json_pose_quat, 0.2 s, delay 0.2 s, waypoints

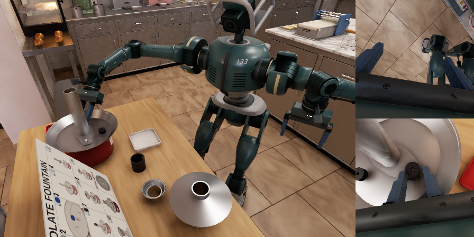R 601 -425 130, 68 17 -71, 24 -97 -1, 30. L 279 359 151, 0 0 -100, 0 -100 0, 110. Base. Camera 1003 348 668, -66 -47 -58, -56 83 -2
{"right": {"position": [0.601, -0.425, 0.130], "rotation": [0.049, -0.918, -0.109, -0.379], "gripper": 0.030}, "left": {"position": [0.279, 0.359, 0.151], "rotation": [0.001, 1.000, 0.000, 0.002], "gripper": 0.110}, "base": [0.000, 0.000, 0.000]}

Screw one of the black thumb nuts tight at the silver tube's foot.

{"right": {"position": [0.616, -0.420, 0.129], "rotation": [0.052, -0.917, -0.117, -0.378]}, "left": {"rotation": [0.000, 1.000, 0.001, 0.000]}}
